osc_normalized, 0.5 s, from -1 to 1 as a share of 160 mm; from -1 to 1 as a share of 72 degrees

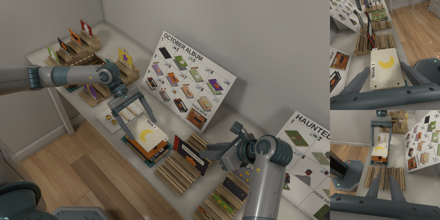R 589 -261 194, -2 63 -78, 100 -4 -5, 30. L 542 13 90, 3 -69 -72, -100 2 -7, 109. Base. Camera 170 -423 922, 47 41 -78, 70 -71 5

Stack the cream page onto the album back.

[0.004, 0.046, -0.314, -0.004, -0.012, 0.007, 0.54, 0.003, -0.011, -0.116, -0.001, 0.020, 0.002, -0.64, 0.000, 0.000, 0.000]
